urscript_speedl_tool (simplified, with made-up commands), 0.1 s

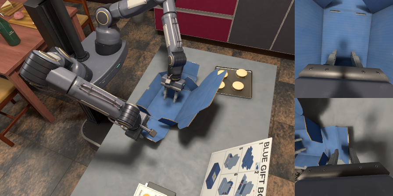R -100 834 447, 13 97 22, -49 25 -83, 34. L 33 891 667, -17 94 -29, -86 0 51, 45. Base. Camera 1759, -8 79 60, 100 10 0

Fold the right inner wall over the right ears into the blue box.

right: speedl(in_tool([-0.004, 0.105, 0.033, 0.20, 0.03, -0.02]), a=5)
right: rq_move(176)
left: speedl(in_tool([0.000, 0.000, 0.000, 0.00, 0.00, 0.00]), a=5)
left: rq_move(150)
set_base([0.000, 0.000, 0.00])
